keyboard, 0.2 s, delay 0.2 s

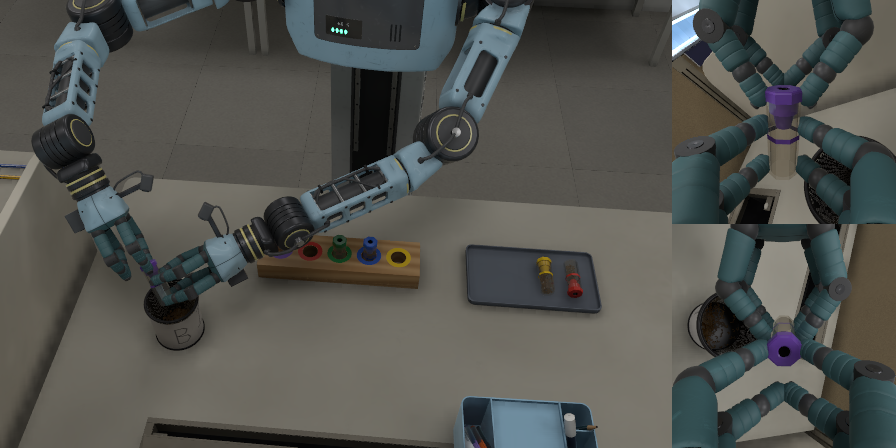R -311 864 658, 43 74 -52, 19 -64 -75, 18, tips 18 -17 130, 19 17 131, -19 5 125, -19 -5 125. L -270 893 645, -89 22 -41, -19 63 75, 17, tips 18 16 129, 19 -17 131, -19 -17 130, -19 16 130. Base. Camera 1052, 0 75 66, 100 0 0

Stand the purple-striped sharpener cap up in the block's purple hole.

R> x15 L> z4 thumb 0 14 5 index 0 -21 9 middle -1 -20 9 ring -1 20 9
